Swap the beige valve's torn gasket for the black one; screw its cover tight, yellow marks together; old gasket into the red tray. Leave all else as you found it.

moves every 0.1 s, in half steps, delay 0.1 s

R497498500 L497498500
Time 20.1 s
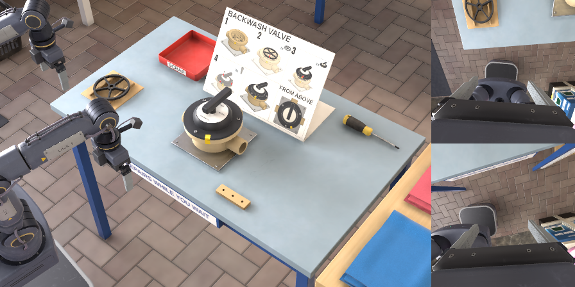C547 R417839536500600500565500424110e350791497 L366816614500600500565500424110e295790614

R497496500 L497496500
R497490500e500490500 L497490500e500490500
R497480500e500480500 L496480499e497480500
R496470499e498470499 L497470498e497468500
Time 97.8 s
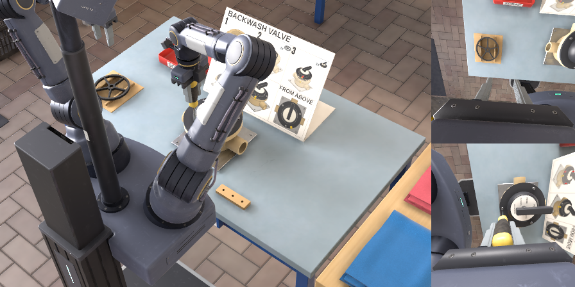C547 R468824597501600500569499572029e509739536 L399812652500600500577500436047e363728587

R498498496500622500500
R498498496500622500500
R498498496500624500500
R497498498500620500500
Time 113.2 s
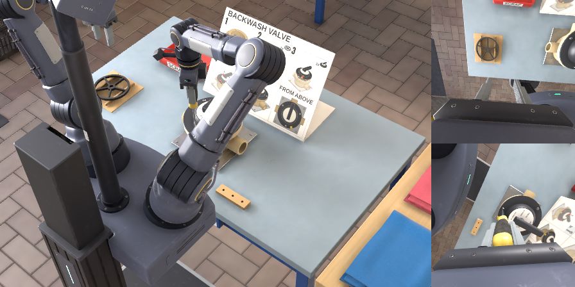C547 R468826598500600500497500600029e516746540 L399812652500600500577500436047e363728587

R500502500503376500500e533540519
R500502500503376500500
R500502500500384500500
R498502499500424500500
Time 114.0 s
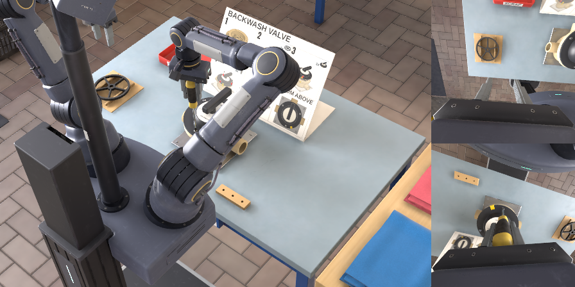C547 R467826598500600500405500531029e524756545 L399812652500600500577500436047e363728587

R501488498500506500500
R502486497501548498500e491482489
R501492496501594498500e480468483
R501498496500616500500e474462478
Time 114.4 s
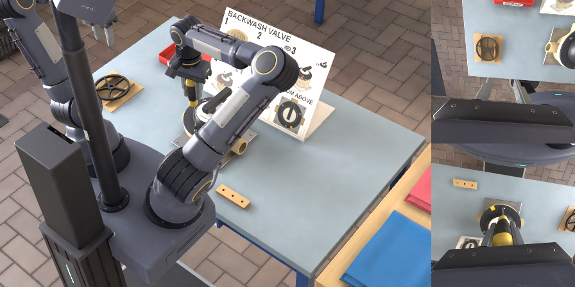C547 R468824598500600500415500553029e523755544 L399812652500600500577500436047e363728587

R501498496500622500500
R501498496500622500500
R501498496500620500500e470466483
R501498496500624500500
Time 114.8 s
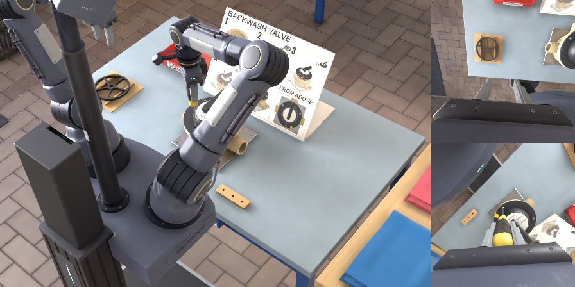C547 R468824598500600500488500599029e517746539 L399812652500600500577500436047e363728587

R499498494501622498500
R499498494501620498500e469474488
R499498494500622500500
R499498494500622500500
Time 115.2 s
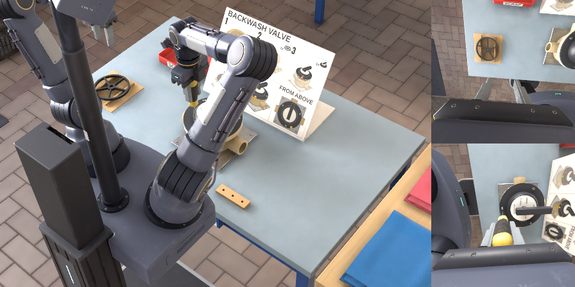C547 R468824597501600500561499579029e510740536 L399812652500600500577500436047e363728587

R498498496500622500500
R498498496500622500500
R497498498500624500500e475484494
R497498498501620498500
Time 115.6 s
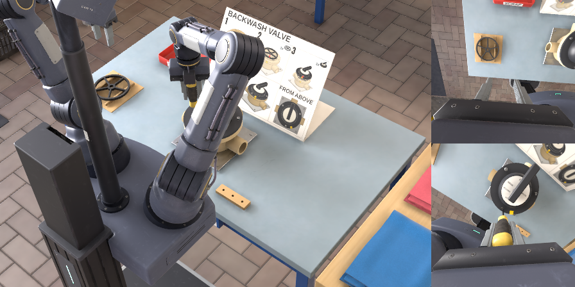C547 R468824597501600499600499491029e503735534 L399812652500600500577500436047e363728587

R497498498501622498500
R496498499502620501500
R497498500502624501500
R500498500500622500500
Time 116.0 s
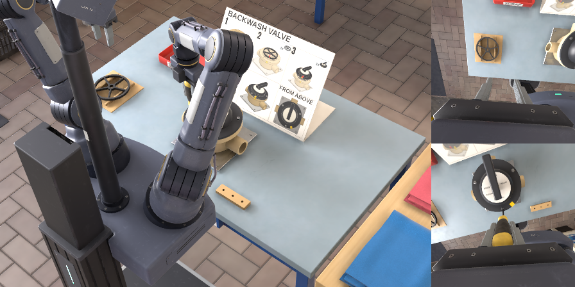C547 R467824597500600499556499417029e497732533 L399812652500600500577500436047e363728587

R500498500500624500500
R500498500500622500500e480492498
R500498500500614500500
R500498500500574500500
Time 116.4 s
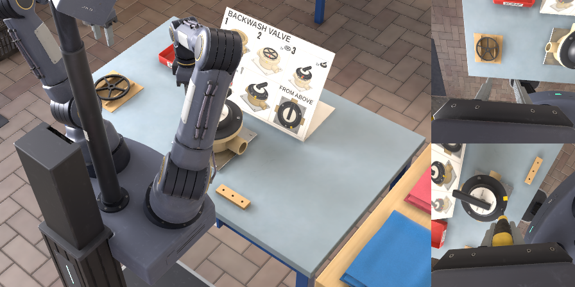C547 R467824598499600499470499405029e491730532 L399812652500600500577500436047e363728587

hold
R500500497501504498500
hold
hold
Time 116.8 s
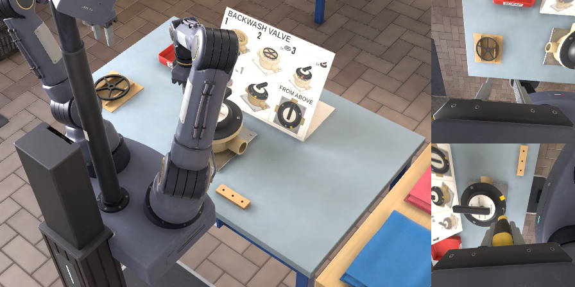C547 R467824598499600500450499414029e489729532 L399812652500600500577500436047e363728587

R499500494
R498504496
R500508497
R500510497500492500500
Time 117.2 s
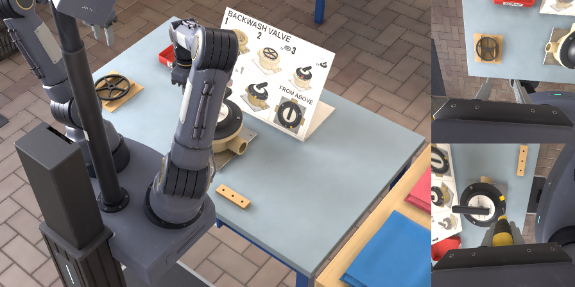C547 R467825598500600500450500413029e489729532 L399812652500600500577500436047e363728587

R501506496500450500500
R500502493500406500500
R502502494500382500500
R502502494498376499500
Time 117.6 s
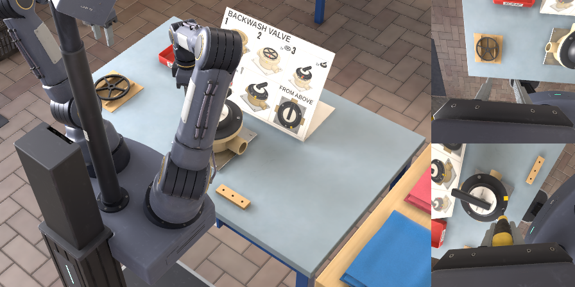C547 R467826598499600500482500402029e491730533 L399812652500600500577500436047e363728587

R502502494498374499500e534516507
R505502494500376500500
R505502494500376500500
R504502495498378499500
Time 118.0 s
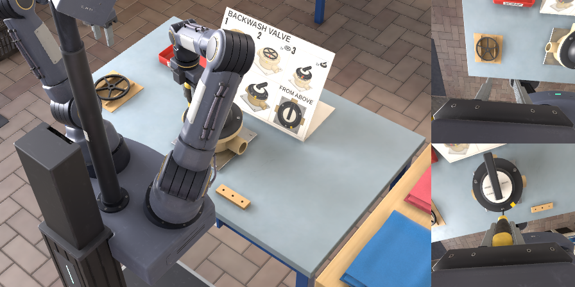C547 R467826597500600500566500425029e498733534 L399812652500600500577500436047e363728587

R504502495500376497500
R505502496501378498500e535520510
R505502496500376500500
R506502499500374500500
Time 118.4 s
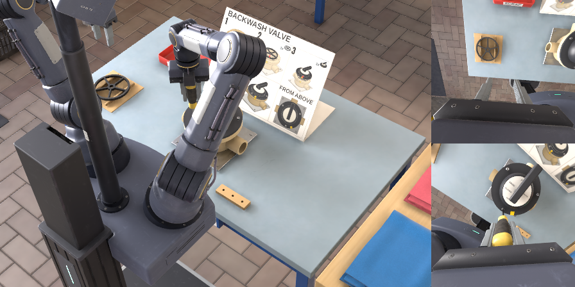C547 R467825597500600500600500503029e504736535 L399812652500600500577500436047e363728587

R504502501501378498500
R503502500501376498500
R503502500501376498500e535530513
R503502500501376498500
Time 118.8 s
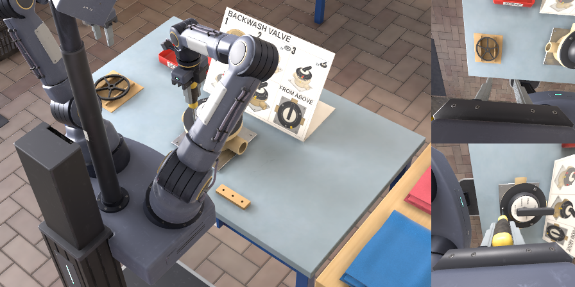C547 R468825597500600500560500580029e510741537 L399812652500600500577500436047e363728587

R502502501500376500500
R500502500500376500500
R500502500503376500500e534540517
R498502499502378501500
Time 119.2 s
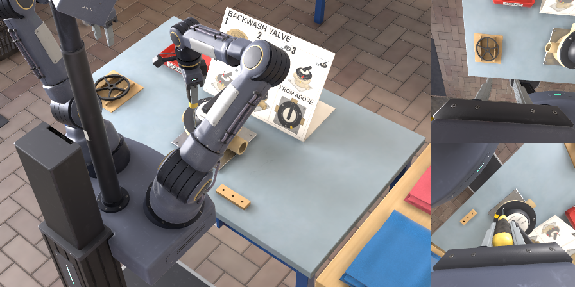C547 R468825598500600500464500593029e517747540 L399812652500600500577500436047e363728587

R498502499500378500500
R497502500500386500500
R498502499500426500500e519532514
hold
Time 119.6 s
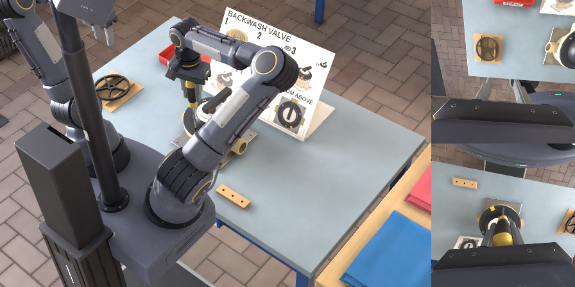C547 R467825598500600500407500536029e523755544 L399812652500600500577500436047e363728587

hold
hold
R500498497
R500492497
R499484502500512500500
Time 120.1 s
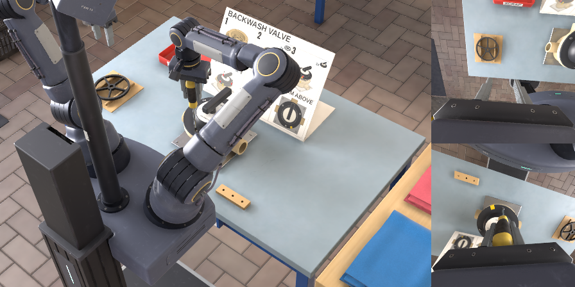C547 R467825598500600500405500531029e524757545 L399812652500600500577500436047e363728587

R496480505502530501500
R493484513500556500500
R493488520500578500500
R492490524500594500500
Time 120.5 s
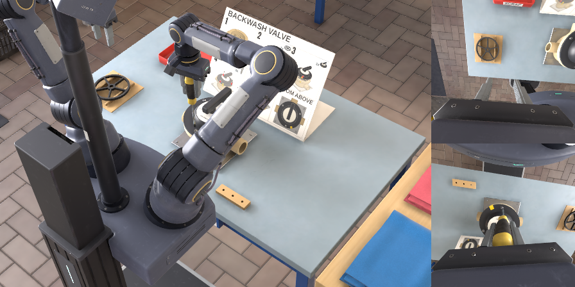C547 R467823599500600501411499545029e522754545 L399812652500600500577500436047e363728587

R491492526500604500500e470478510
R491492526500606500500e469480512
R491494526500604500500e467480511
R491492526501606498500e466480510
